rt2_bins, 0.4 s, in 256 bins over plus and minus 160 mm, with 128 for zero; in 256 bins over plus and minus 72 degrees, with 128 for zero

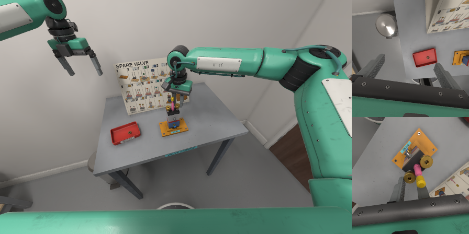R 577 -16 165, 0 0 -100, 35 94 0, 24. L 625 378 302, 0 0 -100, 0 -100 0, 110. Camera 136 0 530, 69 -1 -72, -1 -100 0

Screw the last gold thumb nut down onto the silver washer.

0 125 125 128 128 128 53 215 128 128 128 128 128 128 0
